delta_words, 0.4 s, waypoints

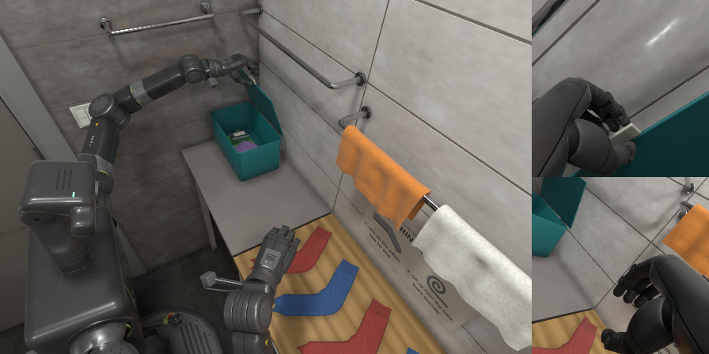R 27 671 388, 21 83 52, 31 -56 77, 41, tips 14 19 124, 21 75 125, 4 75 125, -12 75 121, -28 77 109. L -48 555 1007, 58 76 29, -68 65 -34, 20, tips 15 -31 124, 21 -64 125, 4 -66 125, -13 -64 121, -28 -66 109. Base. Camera 1755, 0 73 69, 100 0 0

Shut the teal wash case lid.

R open 1t500500500i500500500m500500500r500500500l500500500 L left 21 down 8 near 11 tipnear 1 tipleft 1 close 5t500495499i500503500m499501500r500500500l500500500 B500500500
